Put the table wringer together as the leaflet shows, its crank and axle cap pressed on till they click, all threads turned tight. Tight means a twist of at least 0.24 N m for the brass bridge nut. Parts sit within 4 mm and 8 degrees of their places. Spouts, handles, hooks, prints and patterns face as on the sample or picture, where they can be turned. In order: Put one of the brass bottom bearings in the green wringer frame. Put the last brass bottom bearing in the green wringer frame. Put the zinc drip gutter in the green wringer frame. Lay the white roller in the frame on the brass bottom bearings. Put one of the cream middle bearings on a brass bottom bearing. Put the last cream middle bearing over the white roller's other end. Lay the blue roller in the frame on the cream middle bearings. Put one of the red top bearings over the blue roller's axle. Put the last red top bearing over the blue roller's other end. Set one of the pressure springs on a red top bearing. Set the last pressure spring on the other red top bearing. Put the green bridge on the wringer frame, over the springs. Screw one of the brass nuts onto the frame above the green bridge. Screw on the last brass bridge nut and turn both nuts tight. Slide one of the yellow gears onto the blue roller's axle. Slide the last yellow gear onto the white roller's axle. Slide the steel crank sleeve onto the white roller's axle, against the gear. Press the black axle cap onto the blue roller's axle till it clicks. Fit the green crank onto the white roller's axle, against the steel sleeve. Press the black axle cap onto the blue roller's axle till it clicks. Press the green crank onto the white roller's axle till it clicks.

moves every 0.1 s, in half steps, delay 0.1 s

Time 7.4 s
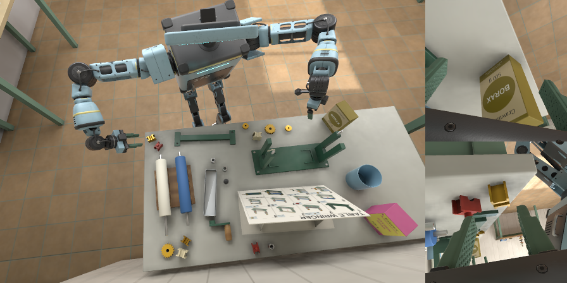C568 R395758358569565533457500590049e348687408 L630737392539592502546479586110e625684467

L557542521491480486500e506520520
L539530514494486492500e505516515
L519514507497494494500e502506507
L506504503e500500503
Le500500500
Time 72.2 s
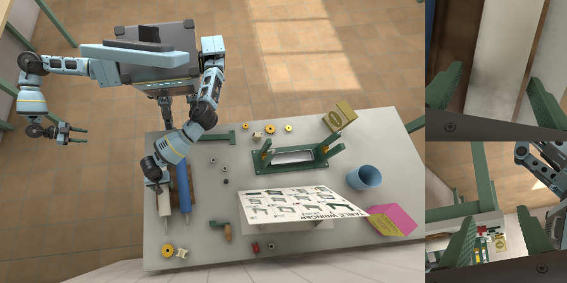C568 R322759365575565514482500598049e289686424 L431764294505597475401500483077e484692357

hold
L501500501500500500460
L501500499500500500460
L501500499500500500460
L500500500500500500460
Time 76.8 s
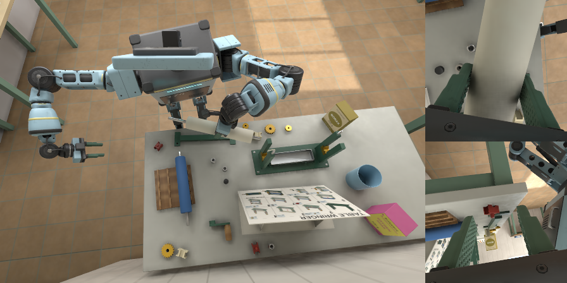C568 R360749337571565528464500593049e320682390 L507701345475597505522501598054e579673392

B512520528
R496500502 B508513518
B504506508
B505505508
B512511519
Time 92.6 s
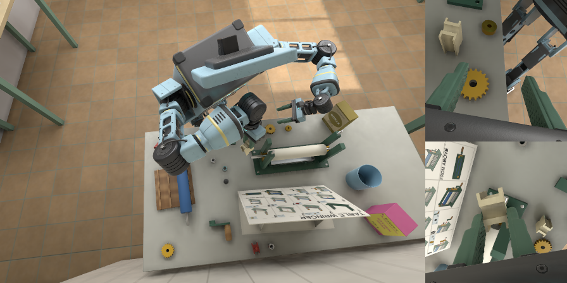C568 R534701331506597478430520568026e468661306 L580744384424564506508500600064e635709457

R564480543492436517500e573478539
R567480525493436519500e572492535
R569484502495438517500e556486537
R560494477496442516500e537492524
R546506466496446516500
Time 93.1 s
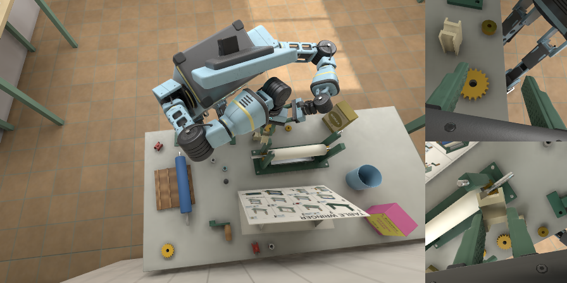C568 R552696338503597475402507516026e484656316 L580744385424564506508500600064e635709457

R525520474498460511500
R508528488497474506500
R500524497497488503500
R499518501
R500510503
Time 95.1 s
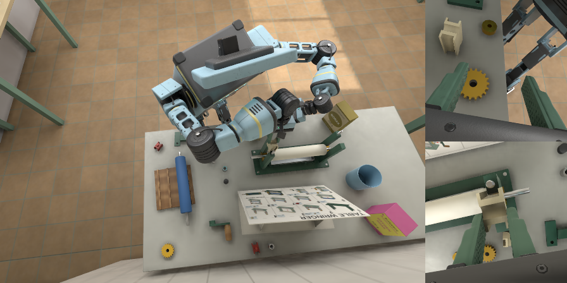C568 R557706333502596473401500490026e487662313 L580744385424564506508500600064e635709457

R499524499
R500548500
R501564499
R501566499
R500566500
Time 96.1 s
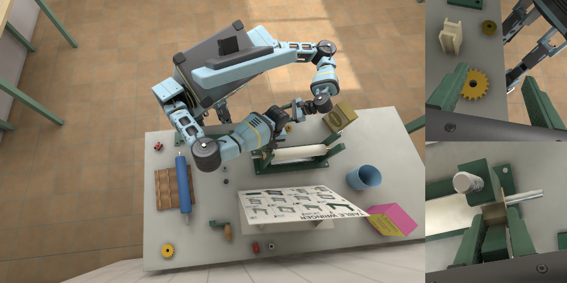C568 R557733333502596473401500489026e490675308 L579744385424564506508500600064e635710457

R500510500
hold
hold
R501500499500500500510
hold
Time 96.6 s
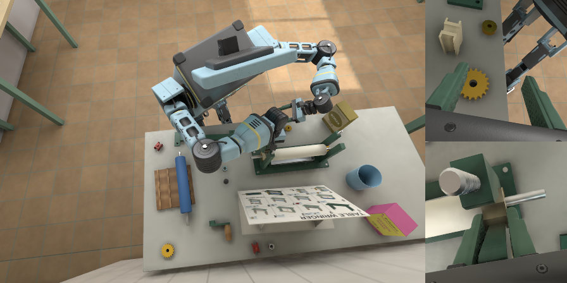C568 R557735333502596473401500490035e490675308 L580744385424564506508500600064e635710457

hold
hold
R499488501 L491502489500500500485
R499466501 L479504469
R500442500 L469506446
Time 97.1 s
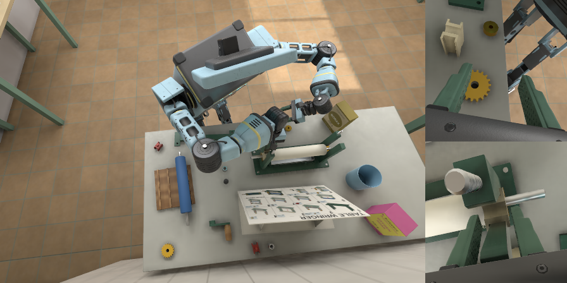C568 R557731333502596473401500490036e489674309 L577744382424564506508500600049e635710454

R500430500 L467508425
R500422500 L461514422e493508417
R499418499 L456526436e491508431
R480430492 L458530460
R450460480 L466526484
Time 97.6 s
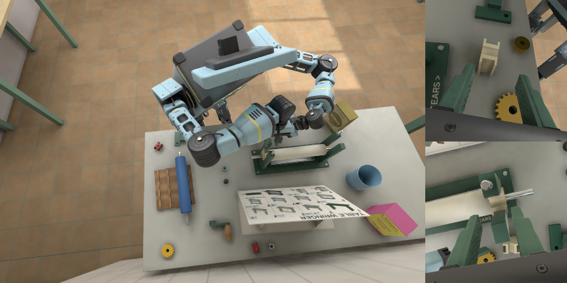C568 R555711332502596473401500490036e486665311 L567750365424564506508500600049e633713434

R437502474 L480516498
R441544472e444518466 L492506500
R448566476e452526469
R451566479
R457550481
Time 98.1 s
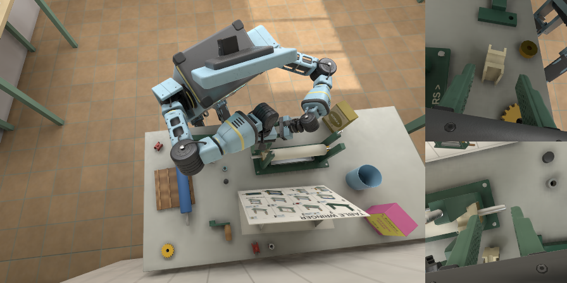C568 R540721326503596473401500490036e471669303 L564751364424564506508500600049e633714433

R466530484
R479512491
R491504497
hold
hold
hold
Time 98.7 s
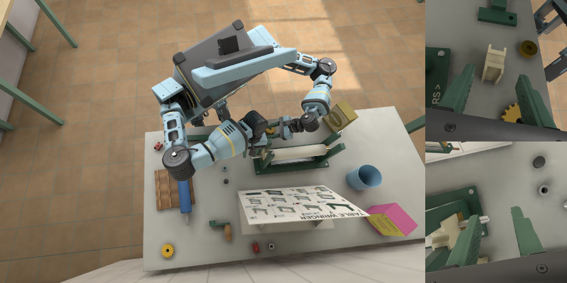C568 R535725324502596473401500490036e466672301 L564752364424564506508500600049e633714433

L483518500
L466534501
L458538501
L460532501
L470524502500498500500
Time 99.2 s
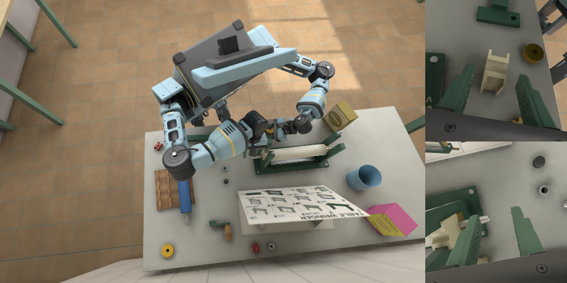C568 R535725324502596473401500490036e466672301 L556759365424564506508500600049e631719431

L482516502
L492508500
hold
hold
L500500500499500499460
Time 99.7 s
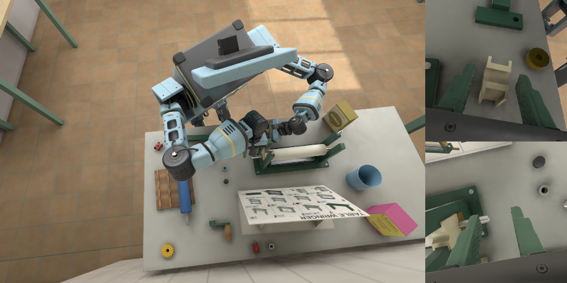C568 R535725324502596473401500490036e466672301 L553761365424565505507500600049e631720430

L500500500499500499460
L500498500500500500460
L500498500501500501471
hold
hold
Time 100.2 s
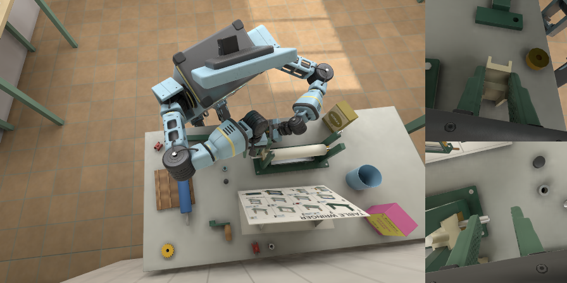C568 R535725324502596473401500490036e466672301 L553761365424565506507500600026e631720430

L500478500500496497500
L503452497501490496500
R500500500 L519430485503476491500
L538416478507462487500e515434525
L553412473507454487500e515428536
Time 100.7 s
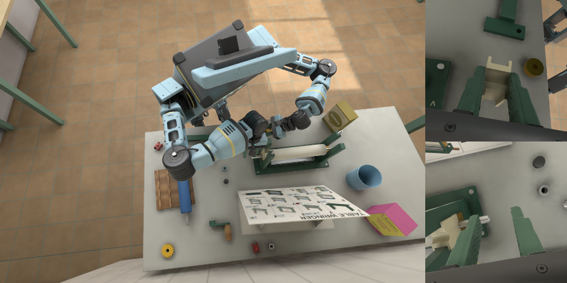C568 R535725324502596473401500490036e466672301 L558747362428569494490498599026e633710433

L563414471505452489500
L567418470507452490500
L571420468505450491500
L574422468504448493500
L578424469501448493500
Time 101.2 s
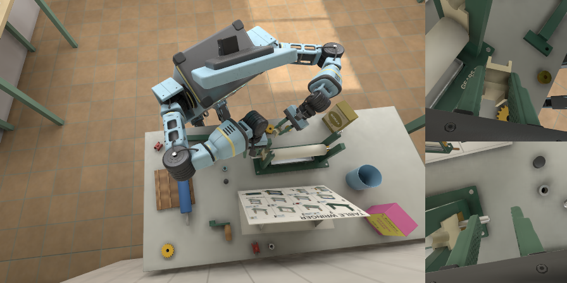C568 R535725324502596473401500490036e466672301 L576724354444576467445496583026e635695443

L583428471500448494500e497454527
L587432469498446496500
L590434469497446497500
L595440472496446499500
L600444473492446500500
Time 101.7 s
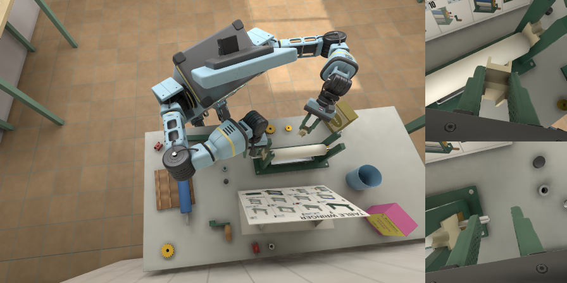C568 R535725324502596473401500490036e466672301 L600705346469577443412499547026e634686449

L604450474489446500500
L607458474487448499500
L608468476486452500500e498490511
L600486482486458500500e499496513
L583506488486464500500e500504514
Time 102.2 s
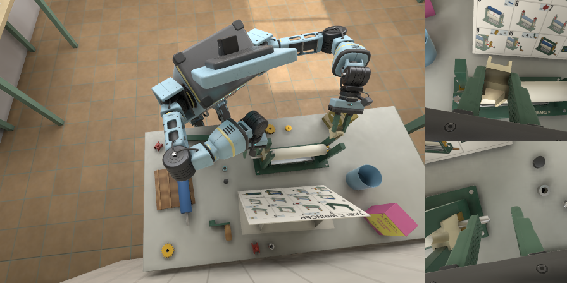C568 R535725324502596473401500490036e466672301 L628695339499569427400501502026e634683452

L551522493489474500500e502510513
L521532498494486500500e503516511
L504528498
L500518500499498499500
L499510501
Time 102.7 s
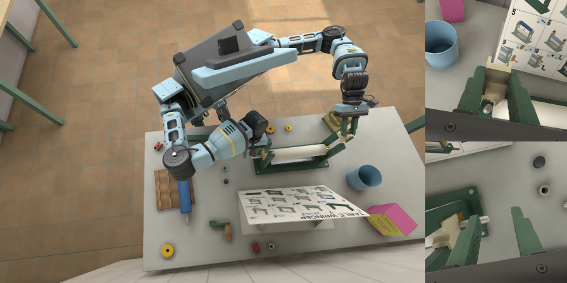C568 R535725324502596473401500490036e466672301 L636702338509564424401500488026e634686455

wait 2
L499500499
hold
L500500497
L501500499501500499500
L501502499
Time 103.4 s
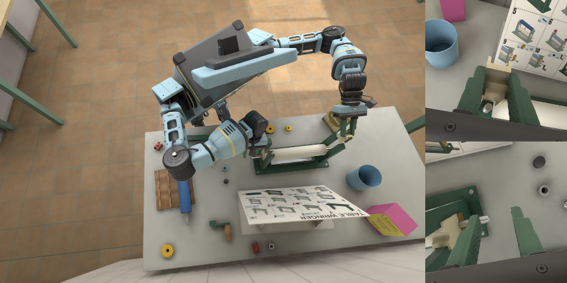C568 R535725324502596473401500490036e466672301 L635702338509564424401501488026e634686454

L501504499
L503504500
L503502500
L497502500
L492502500
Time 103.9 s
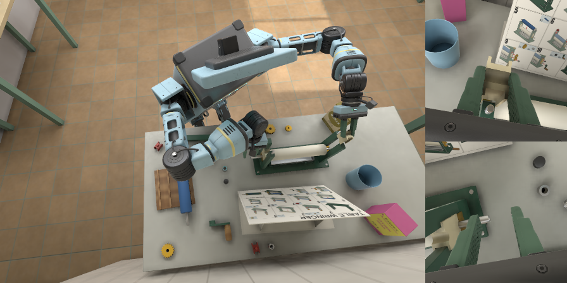C568 R535725324502596473401500490036e466672301 L636703338510565424401501488026e634686454

L496504499
L503506500
L504506501
hold
hold
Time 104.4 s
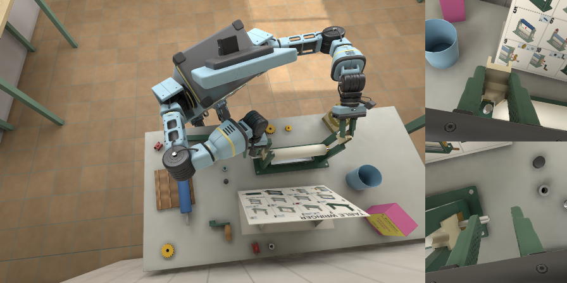C568 R535725324502596473401500490036e466672301 L636704338510564424401501488026e634687455

hold
L500522500
L500548500
L500564500
L500566500
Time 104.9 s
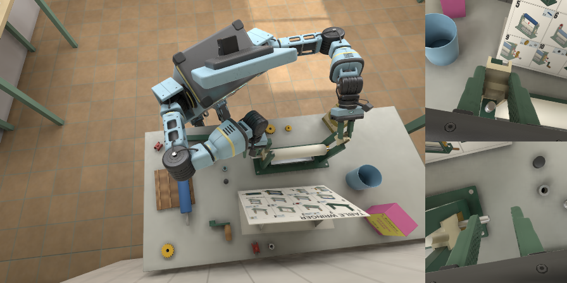C568 R535725324502596473401500490036e466672301 L636711338510565424401501488026e635690455

L500568500
L499566501499500501500e502518507
L499562501e500512506
L499554501e501518501
L500540500e501516501
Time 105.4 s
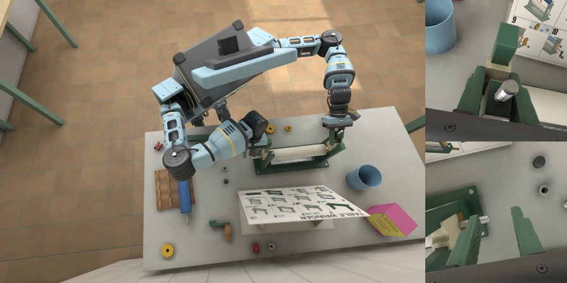C568 R535725324502596473401500490036e466672301 L636728338510564424401501488026e635695457

L500528500e501512501
L500502500
hold
hold
L500500500500500500510
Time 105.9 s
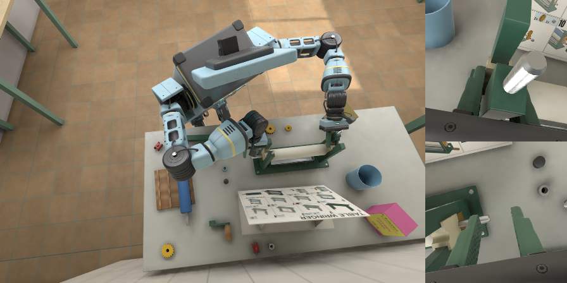C568 R535725324502596473401500490036e466672301 L636733338510564424401501488026e635697457

hold
hold
hold
R497498500 L500498503
R484484496503500500500 L498482523
R464472491507498501500 L496464543
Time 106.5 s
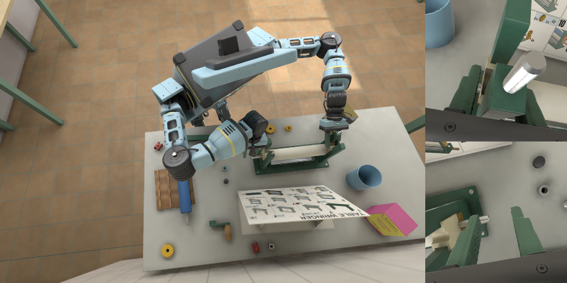C568 R534725324502596474401499490036e465672300 L636733339510564424401501488036e635696459

R436484483511496502500 L492448558
R410506476514496502500e399520485 L489444564
R399516470516498504500e382528488 L481442567
R399512470514498502500e381532498 L469442567
R399510473514496502500e384540506 L457454569
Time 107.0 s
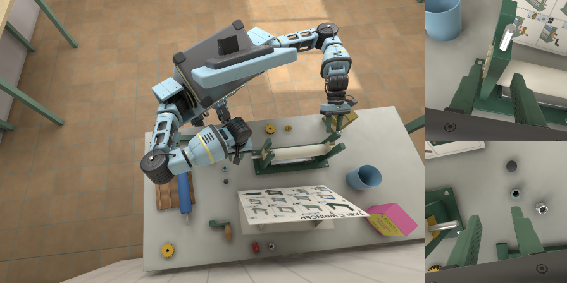C568 R513724318501599485401499487036e438678298 L632718355510564424401501488036e632695475

R399506473514496502500e384536518 L448464567
R403508475513496504500 L456476552
R413506476513498504500 L473484532
R436504481510498504500 L489494514
R457500487506498503500 L497498503
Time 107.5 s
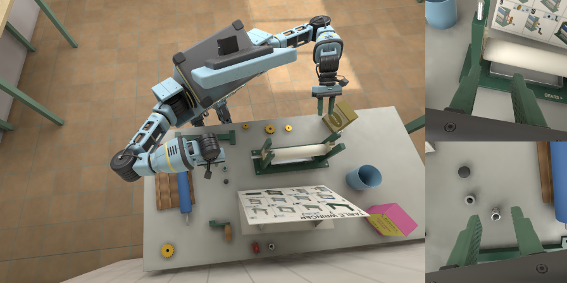C568 R488726312500600498401500484036e412687304 L622710369510564424401501488036e629695485

R479500494
hold
hold
hold
L500502500
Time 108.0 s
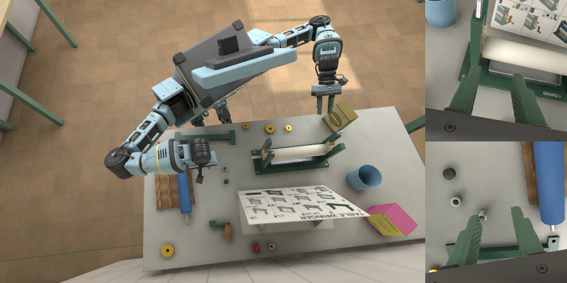C568 R484726311499600499401499483036e409688306 L622710369509564424401501488036e629695485

R500502500e499492501 Le499490501
Re496484504 L500502500e496484502
R501502499e495476506 Le496474504
Re495476506 L500508500e495470506
Re495468509 Le493464507
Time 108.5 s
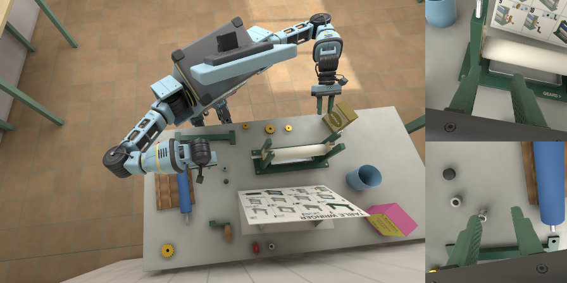C568 R484726311499600499401499483036e408684307 L622710369510564424401501488036e628690486

R500504500503500500500e495466509 Le495462506
Re495468509 L500500500e493462504
Re497470509 Le494466503
R500500500e497472509 L499500501e494470503
R500498500e499472510 L499500501e494470503
